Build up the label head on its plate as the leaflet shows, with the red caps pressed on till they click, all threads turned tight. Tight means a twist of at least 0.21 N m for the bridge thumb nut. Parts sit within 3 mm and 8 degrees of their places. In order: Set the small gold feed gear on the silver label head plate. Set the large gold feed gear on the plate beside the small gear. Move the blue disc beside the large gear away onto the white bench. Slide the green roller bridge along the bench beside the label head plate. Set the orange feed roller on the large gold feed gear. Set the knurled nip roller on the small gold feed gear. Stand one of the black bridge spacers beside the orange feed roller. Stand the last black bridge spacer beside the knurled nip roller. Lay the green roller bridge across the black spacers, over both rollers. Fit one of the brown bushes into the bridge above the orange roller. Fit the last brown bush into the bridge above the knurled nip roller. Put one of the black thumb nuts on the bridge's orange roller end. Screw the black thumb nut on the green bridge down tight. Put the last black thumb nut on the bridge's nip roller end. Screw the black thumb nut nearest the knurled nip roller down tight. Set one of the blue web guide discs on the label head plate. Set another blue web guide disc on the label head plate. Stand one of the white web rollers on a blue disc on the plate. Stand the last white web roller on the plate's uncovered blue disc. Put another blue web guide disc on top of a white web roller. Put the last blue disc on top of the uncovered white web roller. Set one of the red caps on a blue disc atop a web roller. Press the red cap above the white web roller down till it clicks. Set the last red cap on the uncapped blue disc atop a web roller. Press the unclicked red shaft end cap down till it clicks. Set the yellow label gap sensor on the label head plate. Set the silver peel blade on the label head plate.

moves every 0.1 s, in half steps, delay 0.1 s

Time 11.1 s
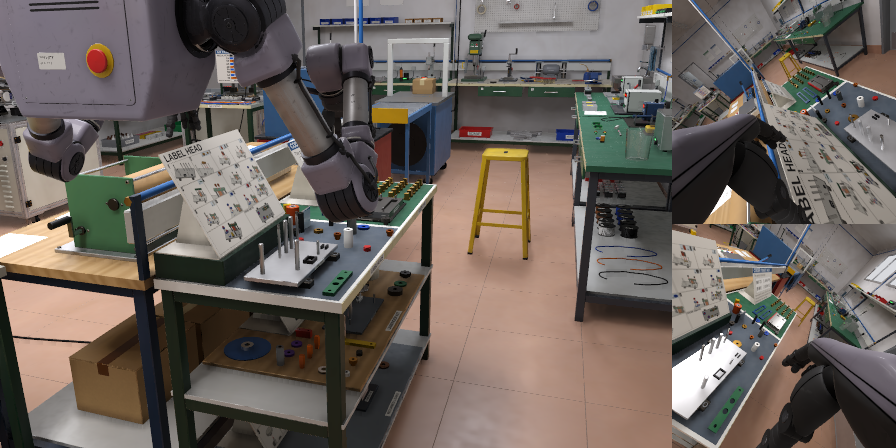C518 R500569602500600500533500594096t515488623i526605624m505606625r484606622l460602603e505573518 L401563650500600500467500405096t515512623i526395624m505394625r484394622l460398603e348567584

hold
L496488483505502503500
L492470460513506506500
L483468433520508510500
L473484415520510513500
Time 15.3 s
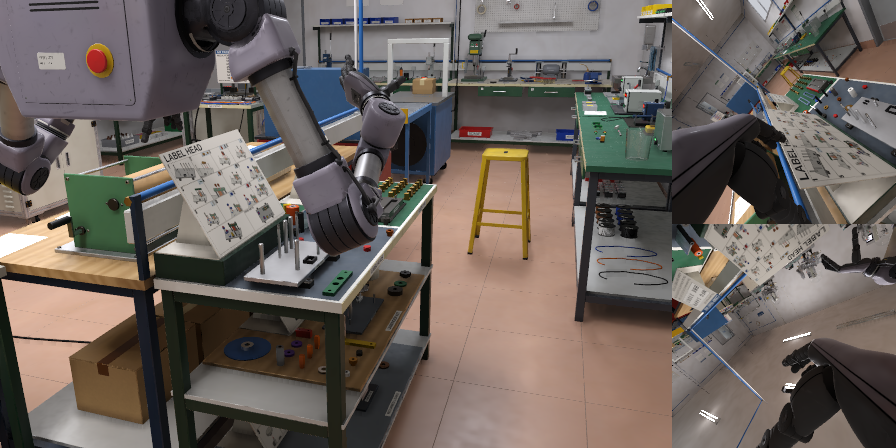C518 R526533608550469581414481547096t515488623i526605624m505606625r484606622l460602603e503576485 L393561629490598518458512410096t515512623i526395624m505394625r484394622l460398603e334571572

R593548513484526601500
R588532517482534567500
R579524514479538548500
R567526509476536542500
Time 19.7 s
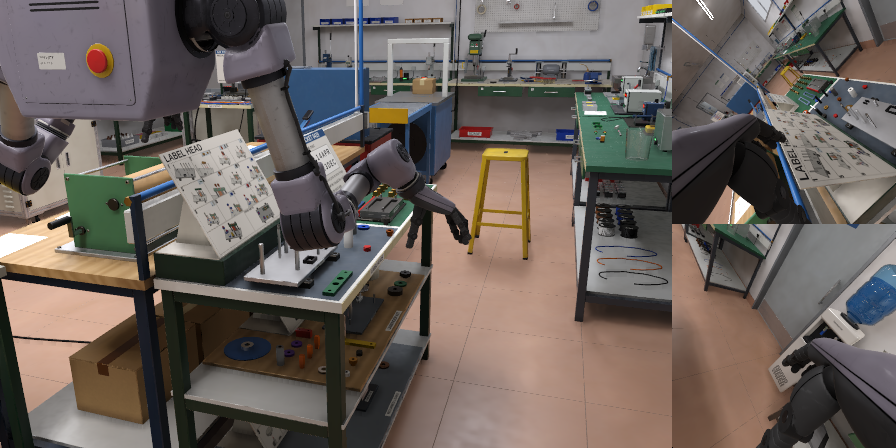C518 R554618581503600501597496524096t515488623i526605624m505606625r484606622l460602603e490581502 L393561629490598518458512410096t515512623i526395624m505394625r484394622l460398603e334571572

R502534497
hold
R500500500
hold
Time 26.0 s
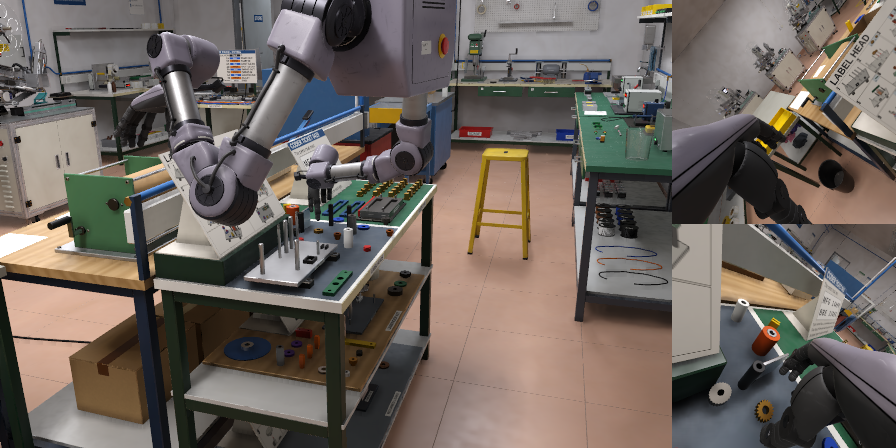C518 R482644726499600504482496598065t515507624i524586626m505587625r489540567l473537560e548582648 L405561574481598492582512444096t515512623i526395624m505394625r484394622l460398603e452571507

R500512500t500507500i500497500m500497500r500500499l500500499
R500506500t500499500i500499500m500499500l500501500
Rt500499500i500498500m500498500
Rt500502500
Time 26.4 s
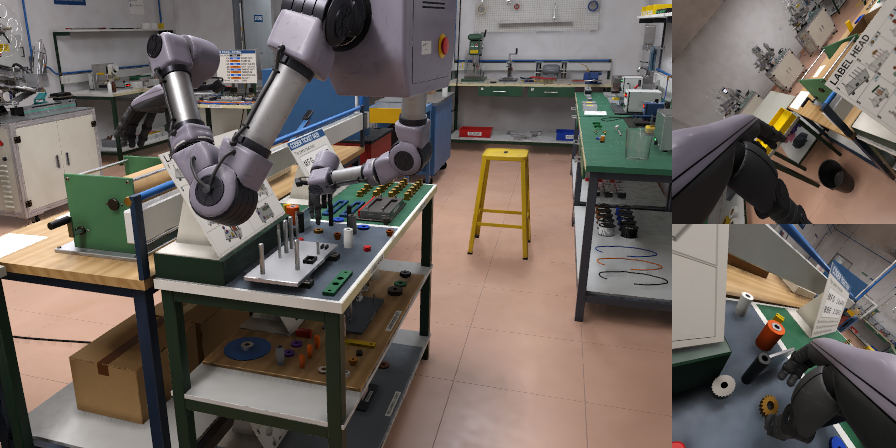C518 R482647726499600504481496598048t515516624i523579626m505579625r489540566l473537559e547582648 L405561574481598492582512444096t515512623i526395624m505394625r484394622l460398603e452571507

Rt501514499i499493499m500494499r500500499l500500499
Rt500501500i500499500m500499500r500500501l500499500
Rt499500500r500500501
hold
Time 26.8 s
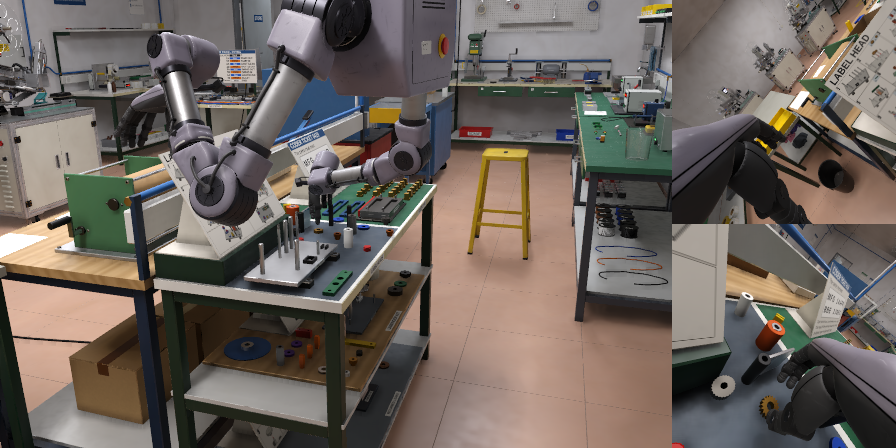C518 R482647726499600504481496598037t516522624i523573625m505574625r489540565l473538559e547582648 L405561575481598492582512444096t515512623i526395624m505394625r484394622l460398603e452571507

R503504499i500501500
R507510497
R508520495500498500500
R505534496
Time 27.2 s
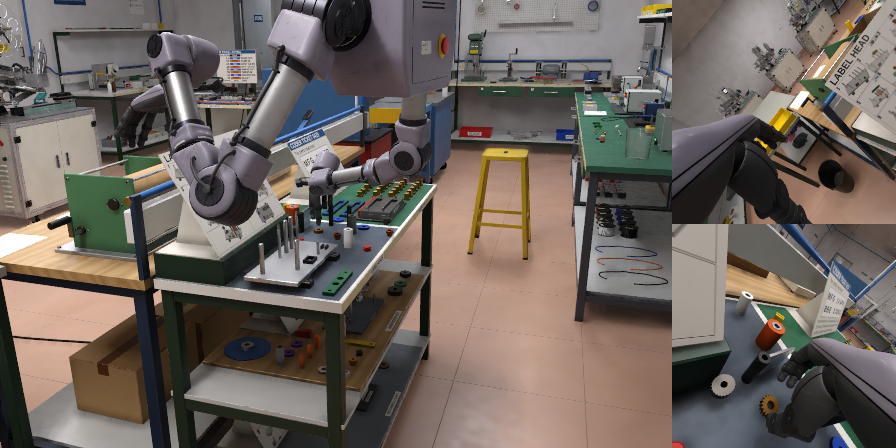C518 R482648726499600504481496598042t515519624i523575626m505575625r489540566l473537560e547582648 L405561575481598492582512444096t515512623i526395624m505394625r484394622l460398603e452571507

R501540498
R500534500
R499524502
hold
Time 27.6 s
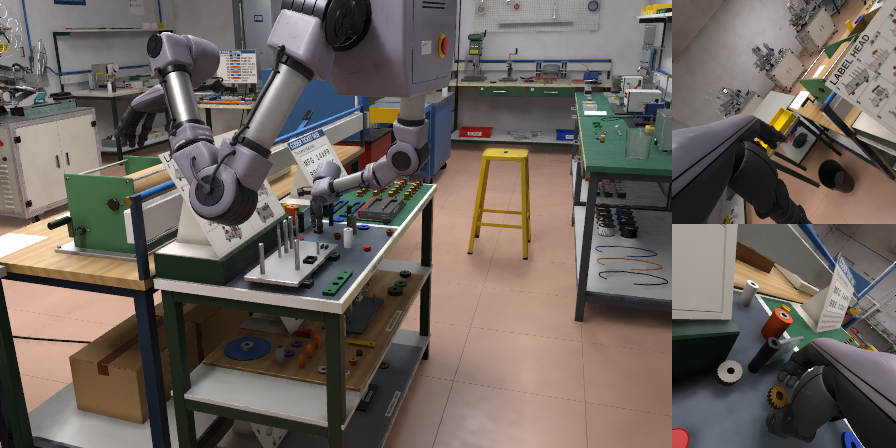C518 R483655725499600504480496598042t515519624i523575626m505576625r489540566l473537560e545582647 L405561574481598492582512444096t515512623i526395624m505394625r484394622l460398603e452571507

hold
Rt501501500
Rt502501500
hold
R503504499t502502501
Rt501503500i500497500m500497500
R502504501t501506500i499493500m500494500
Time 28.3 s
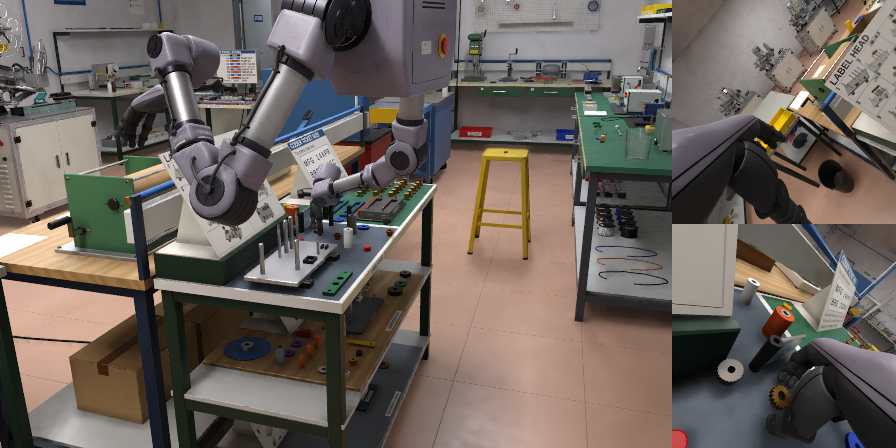C518 R483656726499600503480497598044t514517624i523575626m505575625r489540566l473537560e545582648 L405561575481598492582512444096t515512623i526395624m505394625r484394622l460398603e452571507

Rt501510500i499490500m500491500
Rt501513500m500489500
R503504499t501513500i499494500m500495500
Rt500506500i500496500m500495500
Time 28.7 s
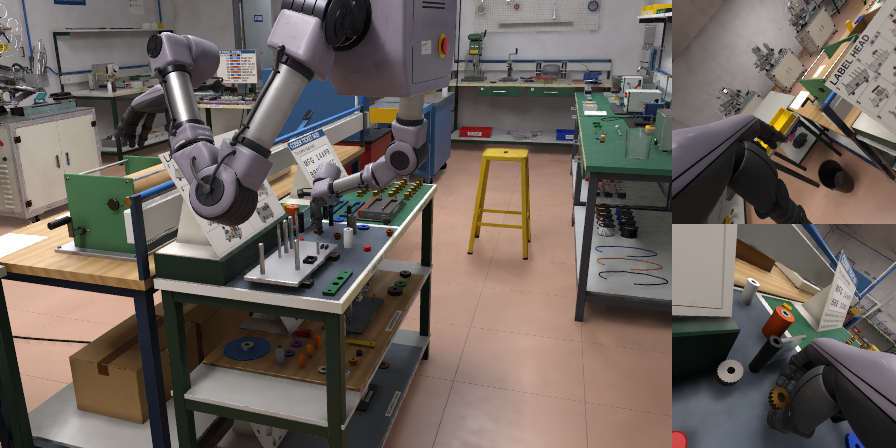C518 R483656726499600503480497598027t515524625i522566626m505565626r489540566l473537560e545582648 L405561575481598492582512444096t515512623i526395624m505394625r484394622l460398603e452571507

Rt500504499m500498499
Rt501513496i499493498m500493497r500500498l500501498
Rt502524492i499489496m500489495r500500497l500500497
Rt502525492
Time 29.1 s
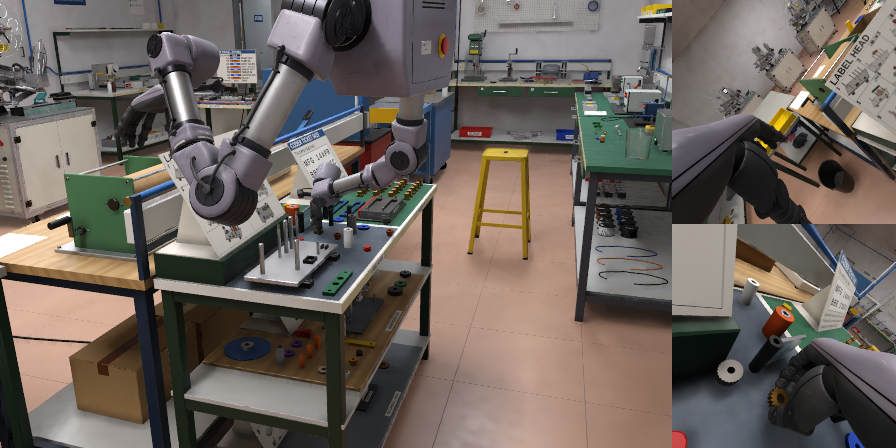C518 R483656726499600503480497598022t515527624i522563626m505563625r489540565l473538559e545582648 L405561575481598492582512444096t515512623i526395624m505394625r484394622l460398603e452571507

Ri499489496m500489496r500500497l500500498
Ri499488496r500500497l500500498
Rl500500498
Rr500500497l500500498
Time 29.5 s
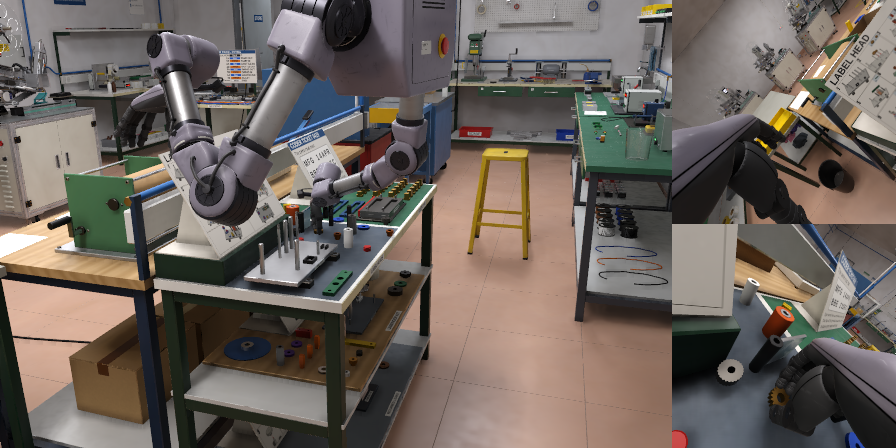C518 R483656726499600503480496598020t515528624i522563625m505563625r489540562l473538556e545582648 L405561575481598492582512444096t515512623i526395624m505394625r484394622l460398603e452571507

Rt503522493i499489497l500500498
R503496499t502521494i499490497m500490496r500501497l500501498
R503480499t502520494r500501497l500501498
R500456496502496501500m500491497l500501498
R495432485500486500500t502518495i499491497r500501498
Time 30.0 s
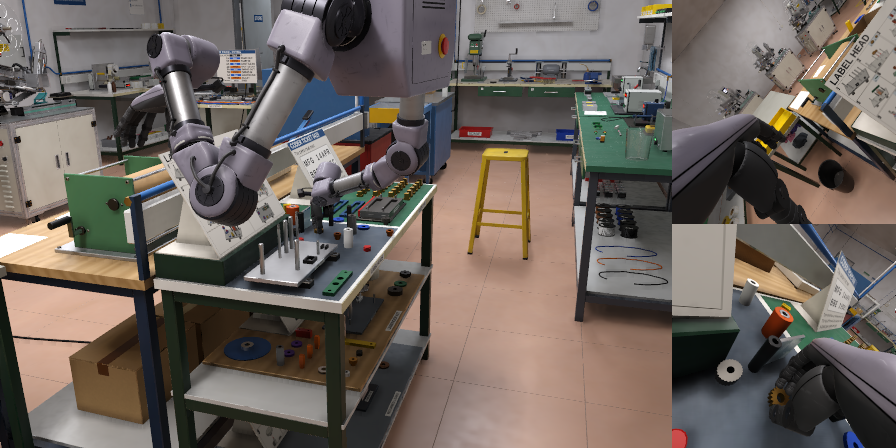C518 R483655726499600504481496598021t515528624i522563625m505563625r488541558l473538553e546582648 L405561574481598492582512444096t515512623i526395624m505394625r484394622l460398603e452571507

R491424473501474498500l500501499
R487432464501466498500t502517495m500491496r500502499
R488448459500464500500t502516496i499492498m500492497l500501499
R488458459500464500500
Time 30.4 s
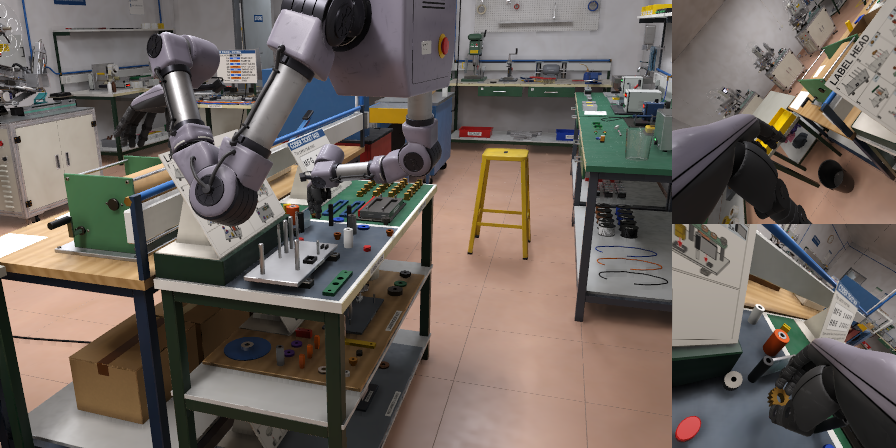C518 R481640721499600505465495593021t515527624i522563625m505563625r488542556l472539551e554582645 L405561575481598492582512444096t515512623i526395624m505394625r484394622l460398603e452571507

R488464459500462500500
R487470461498462499500l500501500
R488474462497464501500t502515496i499493497m500493497
R487476461497464501500t501514496
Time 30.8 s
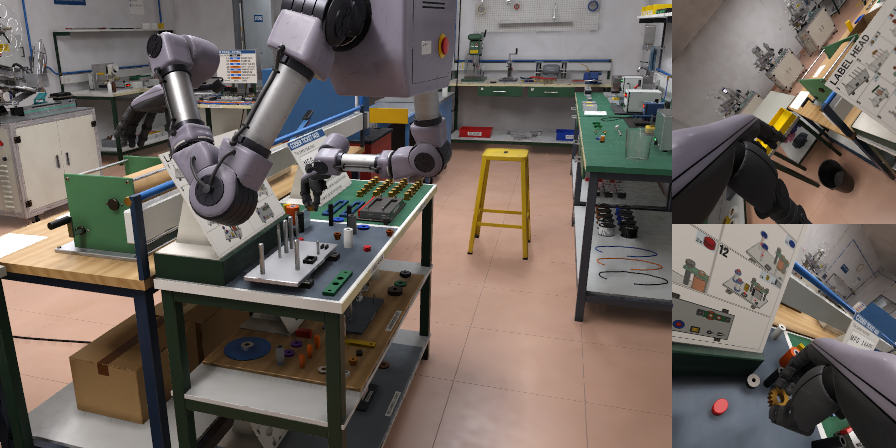C518 R479633712498600504441496581021t515527624i522563626m505563625r488543556l472540551e560582642 L405561574481598492582512444096t515512623i526395624m505394625r484394622l460398603e452571507

R488478459500462500500
R486478458500460500500t501516496
R488482459500462500500t502520494i499491497m500491496
R488482462500464500500t502521494m500490496
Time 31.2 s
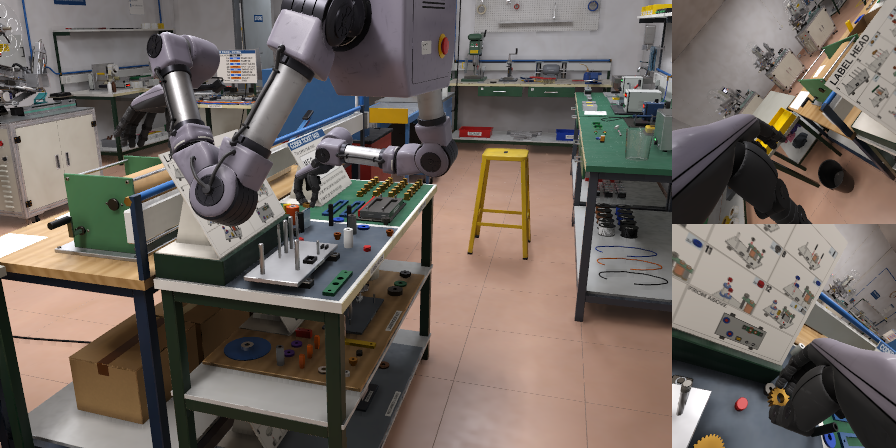C518 R476628705497600503424496564021t515527624i522563625m505563625r488543556l472541551e563581641 L405561574481598492582512444096t515512623i526395624m505394625r484394622l460398603e452571507

R487484461498464499500
R487486461497464501500i499490497
R487486461499462502500
R489488460500462500500
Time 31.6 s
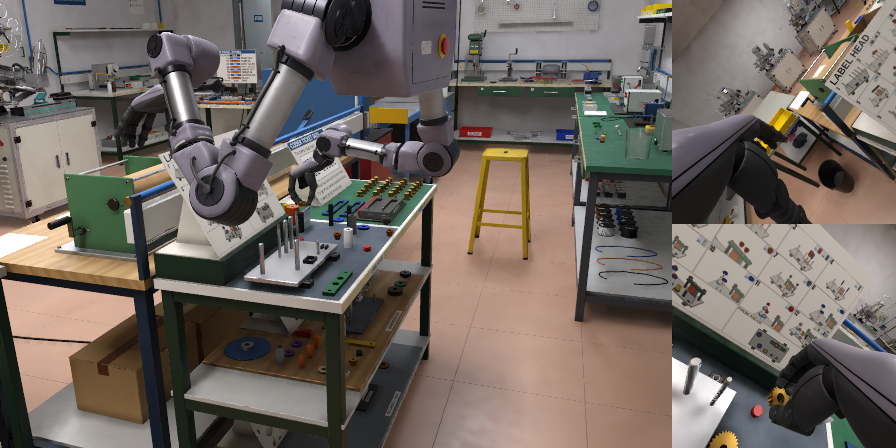C518 R473624695497600502408496539021t515527624i522563625m505563625r488543556l472541551e564581641 L405561575481598492582512444096t515512623i526395624m505394625r484394622l460398603e452571507

R488488459498462499500
R486488458498462499500
R486488458500462500500
R487490461499462502500
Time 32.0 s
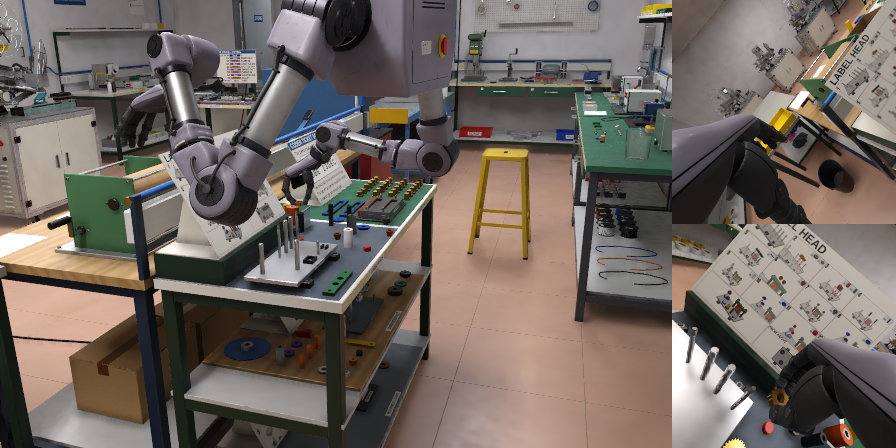C518 R470622687497600502401496512021t515527624i522563625m505563625r488543556l472541551e563581641 L405561575481598492582512444096t515512623i526395624m505394625r484394622l460398603e452571507

R487492461497464501500t502519494i499491497m500491496
R488494462498464499500
R488496462498466499500
R488498467500468500500
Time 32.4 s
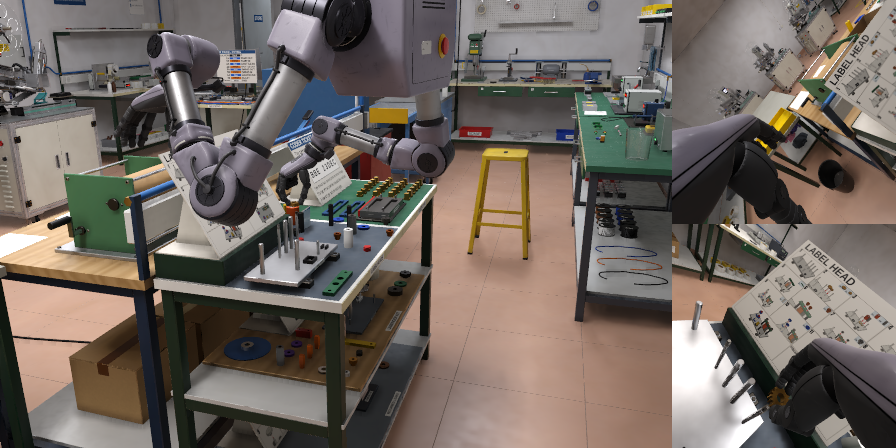C518 R468620678496600500401496485021t515527624i522563625m505563625r488543556l472541551e560582641 L405561575481598492582512444096t515512623i526395624m505394625r484394622l460398603e452571507

R491500473500474500500
R494502482500484500500
R496502491498492499500
R499502494498496499500
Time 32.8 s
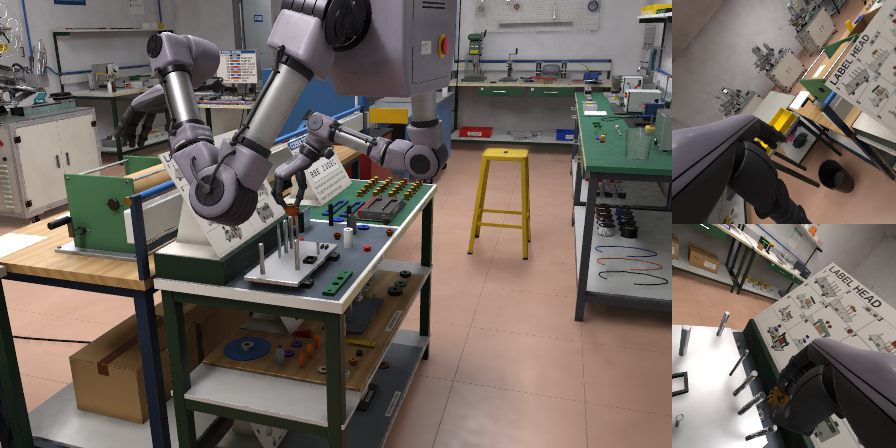C518 R466620672496600500406496467021t515527624i522563625m505563625r488543556l472541551e556583639 L405561574481598492582512444096t515512623i526395624m505394625r484394622l460398603e452571507

hold
hold
hold
hold
R503510488502498501500
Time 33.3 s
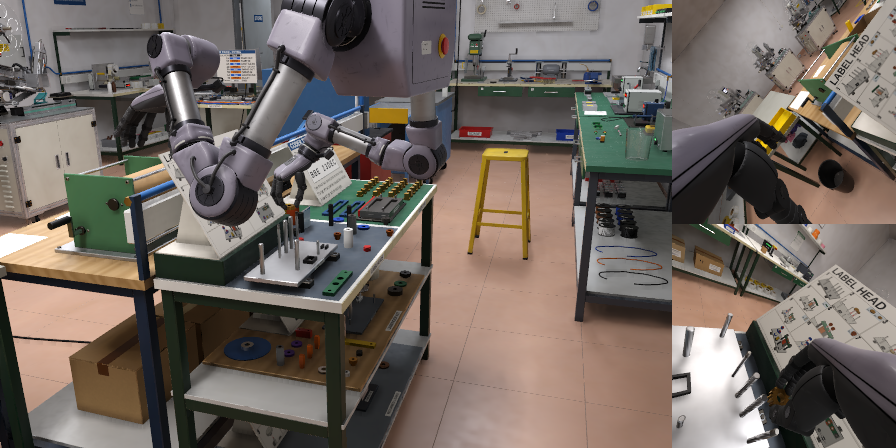C518 R465620672497600499406496465021t515527624i522563625m505563625r488543556l472541551e555583639 L405561575481598492582512444096t515512623i526395624m505394625r484394622l460398603e452571507

R503520476
R502522478502500501500
R500514493
R500510500
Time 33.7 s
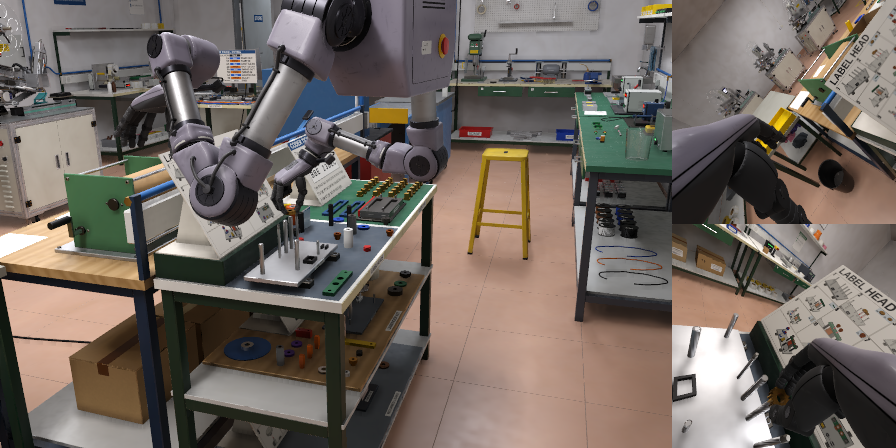C518 R466624668496600500407496464021t515527624i522563625m505563625r488543556l472541551e555584634 L405561574481598492582512444096t515512623i526395624m505394625r484394622l460398603e452571507

R502508501
R500508500
R500508500
Rt502520494m500490496
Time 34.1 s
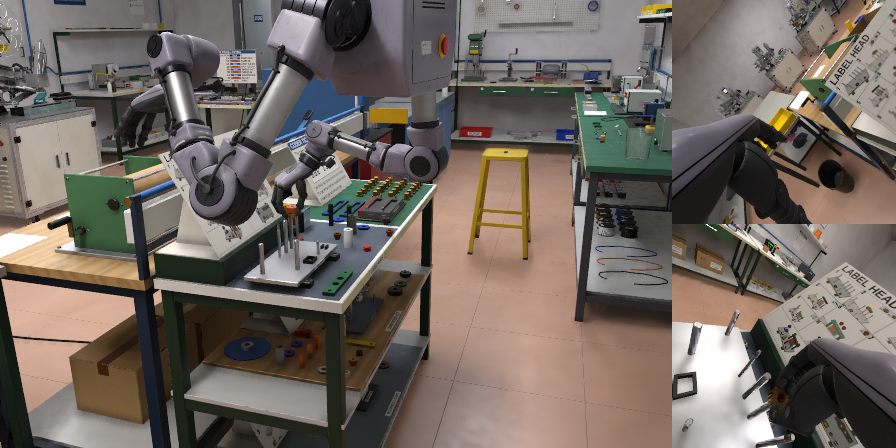C518 R466626668496600500407496465021t515527624i522563625m505563625r488543556l472541551e556584634 L405561574481598492582512444096t515512623i526395624m505394625r484394622l460398603e452571507

R500502500
hold
hold
R500516500
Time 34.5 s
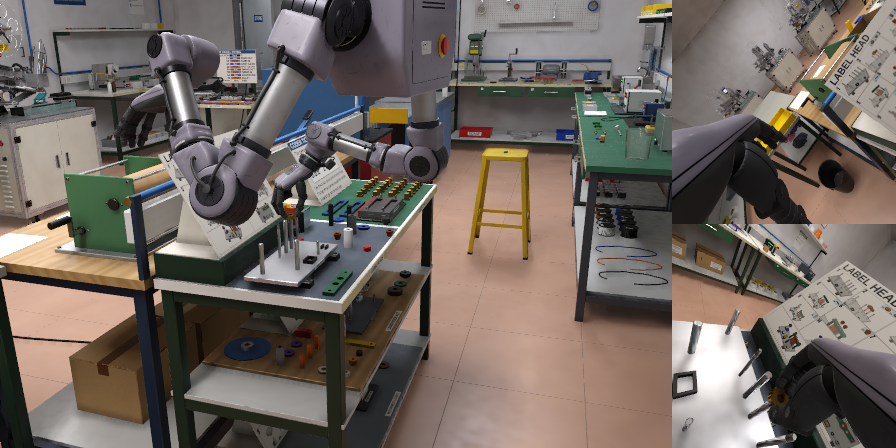C518 R466626668496600500407496465021t515527624i522563625m505563625r488543556l472541551e555584634 L405561575481598492582512444096t515512623i526395624m505394625r484394622l460398603e452571507

R500534500
R501552498
R500562500
R500564500
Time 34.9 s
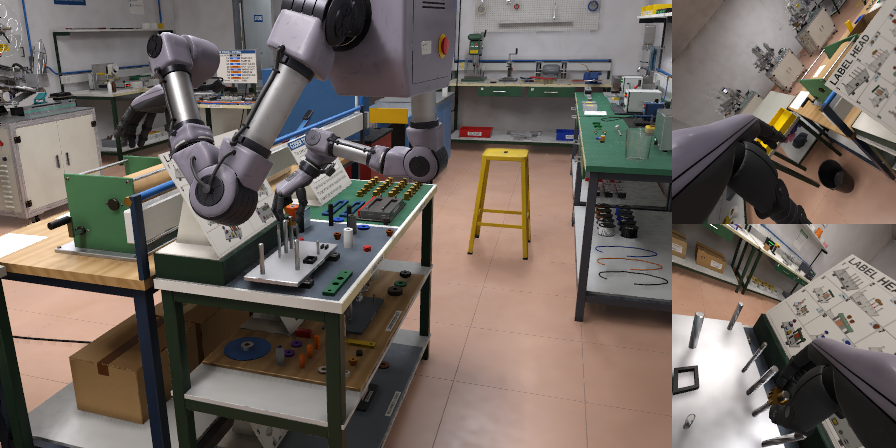C518 R466632668496600500407496465021t515527624i522563625m505563625r488543556l472541551e555584633 L405561574481598492582512444096t515512623i526395624m505394625r484394622l460398603e452571507

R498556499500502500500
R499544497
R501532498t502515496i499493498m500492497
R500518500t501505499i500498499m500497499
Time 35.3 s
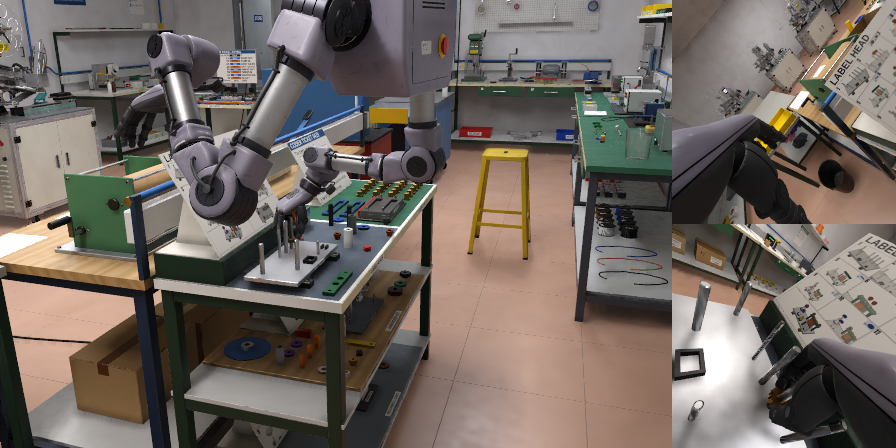C518 R466644668496600500406496465021t515527624i522563625m505562625r488543556l472541551e553584632 L405561575481598492582512444096t515512623i526395624m505394625r484394622l460398603e452571507

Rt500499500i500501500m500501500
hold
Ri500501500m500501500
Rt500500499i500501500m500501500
